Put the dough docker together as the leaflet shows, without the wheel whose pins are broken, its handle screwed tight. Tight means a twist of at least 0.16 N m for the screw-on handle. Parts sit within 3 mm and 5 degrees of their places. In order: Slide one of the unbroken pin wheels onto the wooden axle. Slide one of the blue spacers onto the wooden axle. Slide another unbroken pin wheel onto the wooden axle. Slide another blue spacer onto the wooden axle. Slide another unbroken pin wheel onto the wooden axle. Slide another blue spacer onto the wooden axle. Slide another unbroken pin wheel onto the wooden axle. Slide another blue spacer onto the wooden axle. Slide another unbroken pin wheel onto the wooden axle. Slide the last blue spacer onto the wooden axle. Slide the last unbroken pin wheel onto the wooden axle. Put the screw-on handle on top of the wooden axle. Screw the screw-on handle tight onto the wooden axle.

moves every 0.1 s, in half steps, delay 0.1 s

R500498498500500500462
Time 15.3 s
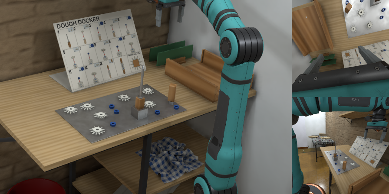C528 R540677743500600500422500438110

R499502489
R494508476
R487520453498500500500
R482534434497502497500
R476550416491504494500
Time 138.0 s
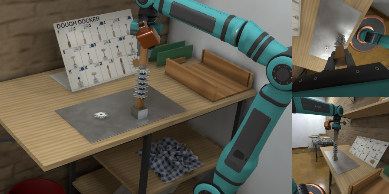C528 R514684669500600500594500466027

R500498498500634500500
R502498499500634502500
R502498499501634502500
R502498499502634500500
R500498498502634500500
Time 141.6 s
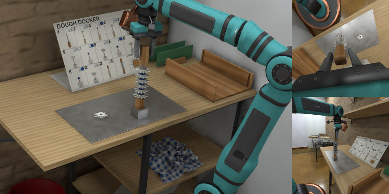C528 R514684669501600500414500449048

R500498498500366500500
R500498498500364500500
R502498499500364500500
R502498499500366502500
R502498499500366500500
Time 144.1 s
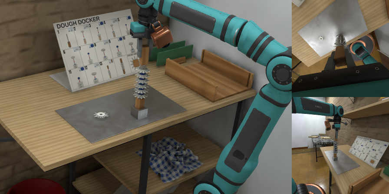C528 R514684669500600499594500534028

R500498498500554500500
R502498499500590500500
R502498499500614500500
R502498499502628500500
R500498498500632500500
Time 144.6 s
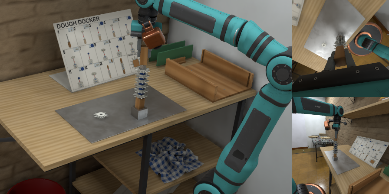C528 R514684669500600500599500488027

R500498498500634500500
R500498498500634500500
R502498499502634500500
R502498499502634500500
R502498499502634500500
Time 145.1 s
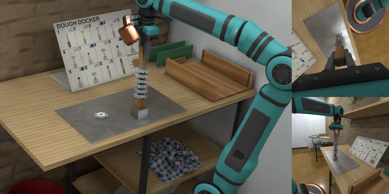C528 R514684669500600500541499409027

R502498499502634500500
R500498498502634500500
R502498499502634500500
R500498498502634500500
R502498500502634500500
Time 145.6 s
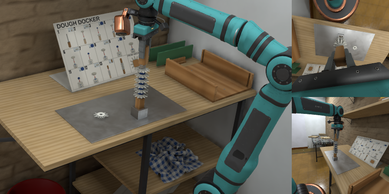C528 R514684669500600499442500418027

R500498498502634500500
R502498499502634500500
R500498498502634500500
R502498499502634500500
R500498500502634500500
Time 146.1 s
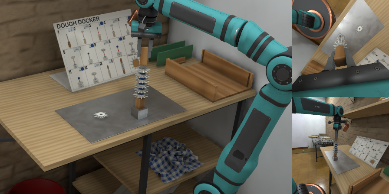C528 R514684669500600499400500508027

R500498500502632500500
R500498500502618500500
R502498499502598500500
R502498499502568500500
R502498499502542500521
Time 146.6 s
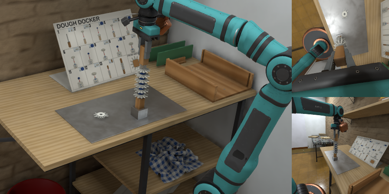C528 R514684669500600499449500586027

R502498500500520500500
hold
hold
hold
hold
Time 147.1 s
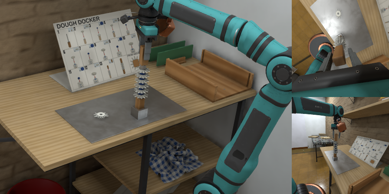C528 R514684669500600499466500594048

R500498498502470500500
R500498498502436500500
R500498498500400500500
R500498498500382500500
R500498498500370500500
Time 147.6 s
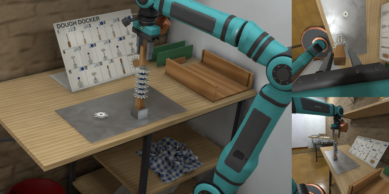C528 R514684669500600500431500573048

R503498497500366500500
R503498497500364500500
R502498499500366500500
R502498499500366502500
R502498499500366502500
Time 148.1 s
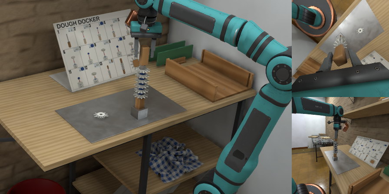C528 R514684669501600500402501478048

R502498499500366502500
R500498498500366500500
R500498500500366500500
R500498500500364500500
R502498499500364502500
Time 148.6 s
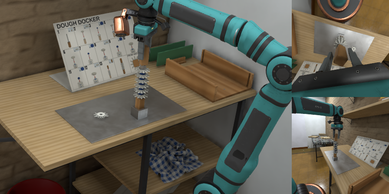C528 R514684669500600500469500405048

R502498499500366502500
R502498499500366500500
R500498500500366500500
R500500498500366500500
R502498499500366500500
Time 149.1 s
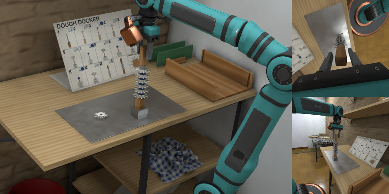C528 R514684669500600500567500426048

R502498499500366500500
R502498499500368498500
R500498498500380498500
R500498498500402500500
R500498498500438500500
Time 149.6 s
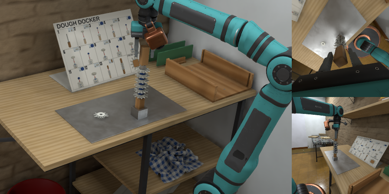C528 R514684669500600500599500515048

hold
hold
R502498499500500500460
R502498499500500500460
R502498499500500500464
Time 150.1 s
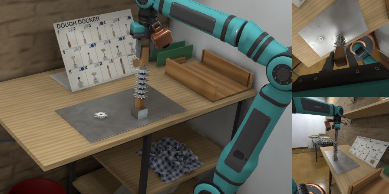C528 R514684669500600500594500534028

hold
R500498498500506500500
R500498498500528500500
R502498499500558500500
R502498499500592500500
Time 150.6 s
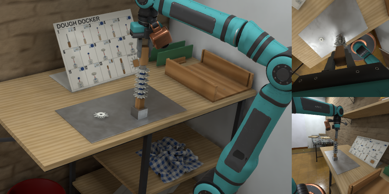C528 R514684669500600500597500525027

R502498499500616500500
R500498498500628500500
R500498498500632500500
R502498499500634500500
R502498499500634502500
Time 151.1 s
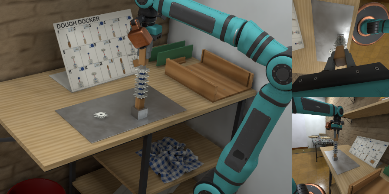C528 R514684669501600500580499439027

R502498499501634502500
R500498498502634500500
R500498498502634500500
R500498498502634500500
R502498499501634502500
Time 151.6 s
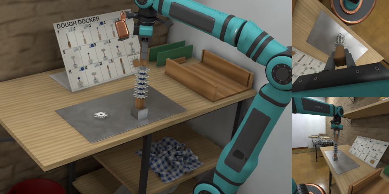C528 R514684669501600499488499401027

R502498499502634500500
R502498499502636500500
R500498498502636500500
R500498498502634500500
R500498498502634500500
